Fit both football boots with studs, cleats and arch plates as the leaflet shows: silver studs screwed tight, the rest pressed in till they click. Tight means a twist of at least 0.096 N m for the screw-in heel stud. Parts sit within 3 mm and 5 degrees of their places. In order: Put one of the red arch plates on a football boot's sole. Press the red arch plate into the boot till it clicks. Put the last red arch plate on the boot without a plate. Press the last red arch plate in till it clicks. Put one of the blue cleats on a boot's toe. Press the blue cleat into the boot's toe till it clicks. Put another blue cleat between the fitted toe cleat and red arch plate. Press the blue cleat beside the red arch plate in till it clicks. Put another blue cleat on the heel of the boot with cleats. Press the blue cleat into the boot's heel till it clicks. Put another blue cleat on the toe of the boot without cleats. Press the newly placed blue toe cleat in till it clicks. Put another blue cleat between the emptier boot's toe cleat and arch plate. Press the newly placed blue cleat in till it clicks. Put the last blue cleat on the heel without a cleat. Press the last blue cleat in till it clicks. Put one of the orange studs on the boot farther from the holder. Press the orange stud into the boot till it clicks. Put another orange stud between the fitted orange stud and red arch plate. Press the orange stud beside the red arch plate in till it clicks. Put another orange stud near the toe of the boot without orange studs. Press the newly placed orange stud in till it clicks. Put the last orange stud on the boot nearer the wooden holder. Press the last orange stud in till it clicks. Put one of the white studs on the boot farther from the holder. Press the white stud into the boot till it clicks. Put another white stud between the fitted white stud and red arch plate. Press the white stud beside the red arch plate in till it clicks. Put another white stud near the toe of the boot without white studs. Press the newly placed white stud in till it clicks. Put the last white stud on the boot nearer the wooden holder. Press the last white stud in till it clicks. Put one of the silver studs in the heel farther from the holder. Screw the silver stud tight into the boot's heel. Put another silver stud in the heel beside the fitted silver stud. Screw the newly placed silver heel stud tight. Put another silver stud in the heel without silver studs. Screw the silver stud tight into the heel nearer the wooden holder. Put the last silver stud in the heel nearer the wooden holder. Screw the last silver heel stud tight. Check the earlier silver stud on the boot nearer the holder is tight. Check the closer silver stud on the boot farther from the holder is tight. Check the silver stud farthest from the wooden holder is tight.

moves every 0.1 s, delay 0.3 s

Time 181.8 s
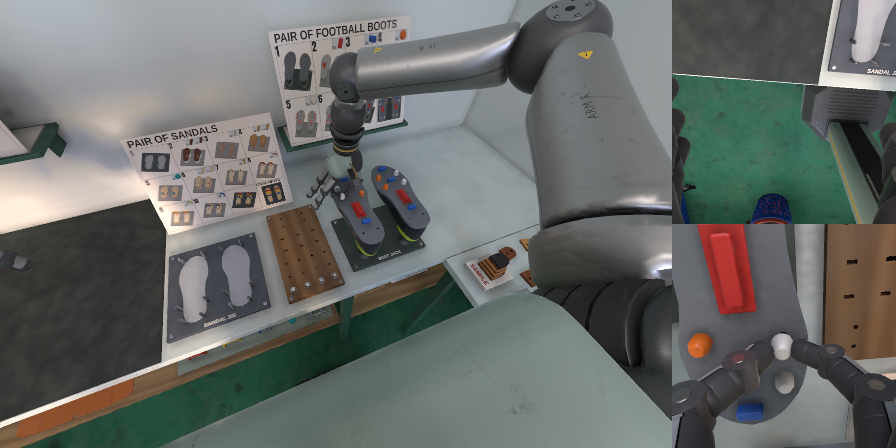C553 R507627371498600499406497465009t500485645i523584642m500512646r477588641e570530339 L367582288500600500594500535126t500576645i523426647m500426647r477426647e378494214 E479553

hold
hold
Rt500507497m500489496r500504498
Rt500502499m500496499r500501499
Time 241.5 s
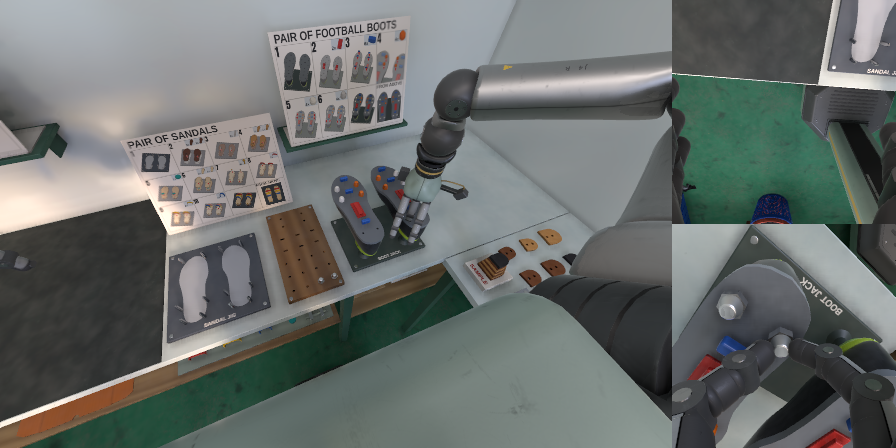C553 R552628354500600500457500410007t500485645i523590638m500510646r477591638e611531319 L366582288500600500594500535126t500576645i523426647m500426647r477426647e378495214 E479553

Rt500504500
Rt500506498
Rt500508497
hold
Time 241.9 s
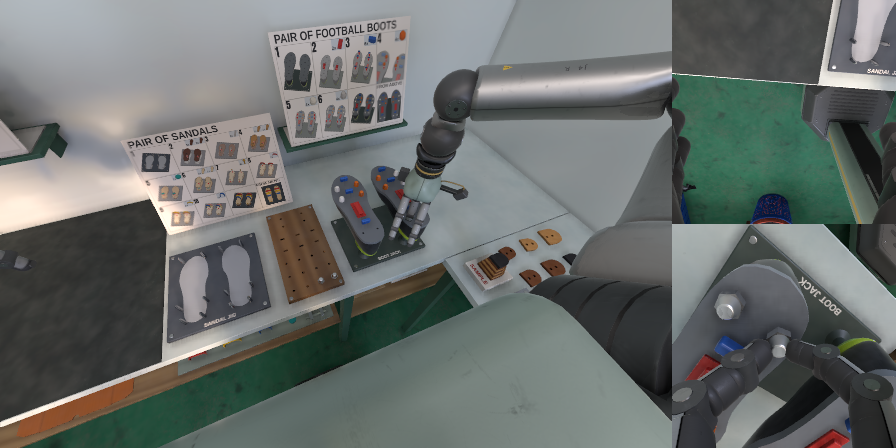C553 R552628354500600500457500410007t500483646i523602629m500508645r477603629e611531319 L366582288500600500594500535126t500576645i523426647m500426647r477426647e378495214 E479553

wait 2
R501501499500522501500
R501501499500545501500
R502501499499552500500e498502502
R502501499499554500500
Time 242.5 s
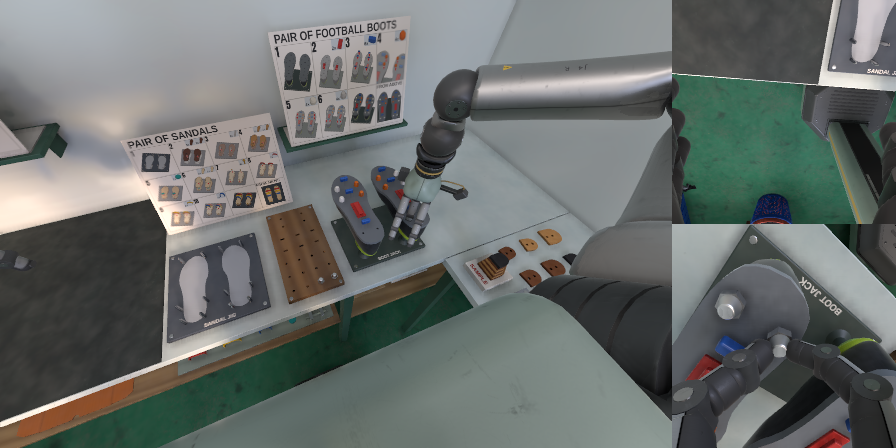C553 R552628354500600500452500412006t500484646i523603628m500508646r477603628e611531319 L366582288500600500594500535126t500576645i523426647m500426647r477426647e378495214 E479553

R502501498499554500500
R502501498499553501500e499503501
R502501498500553501500
R502501497500554500500
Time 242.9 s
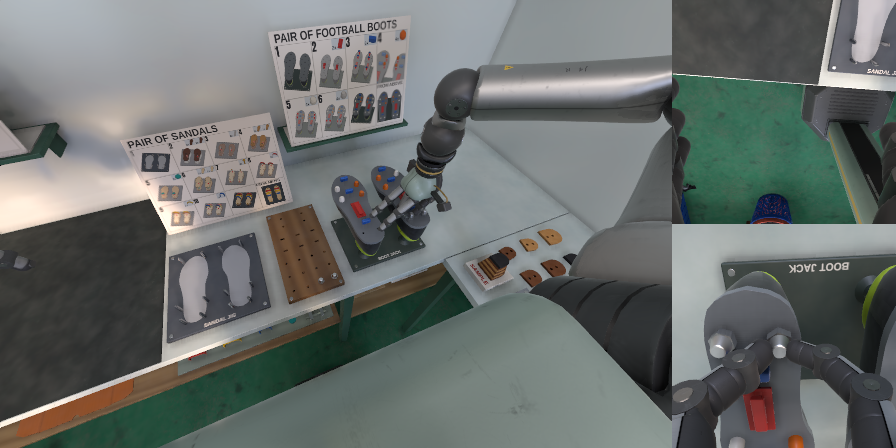C553 R552628354500600500404500471007t500484646i523603628m500508646r477603628e612533319 L366582288500600500594500535126t500576645i523426647m500426647r477426647e378494214 E479553

R502501497499553500500e498501502
R501501497499553501500
R501501497499554501500
R501501496499554500500e498502502
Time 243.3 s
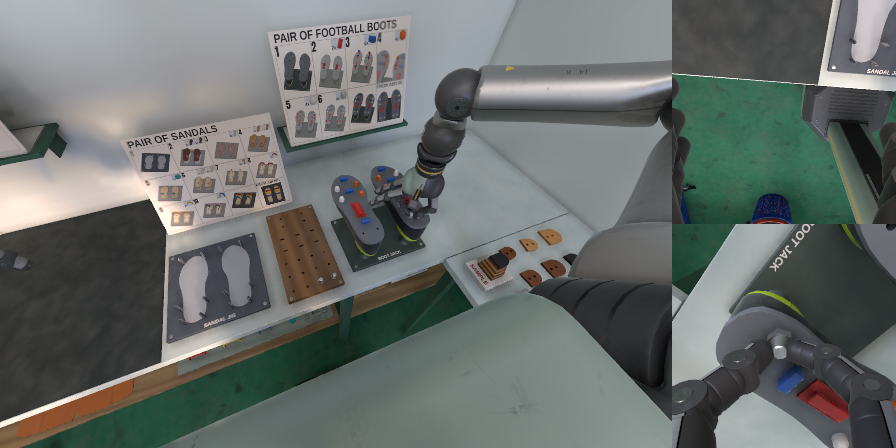C553 R552628354500600501413500550007t500484646i523603628m500509646r477603628e612534319 L366582288500600500594500535126t500576645i523426647m500426647r477426647e378494214 E479553

R501501497499553500500e498500502
R500501497499550500500t500501499
R500501497500532500500
hold
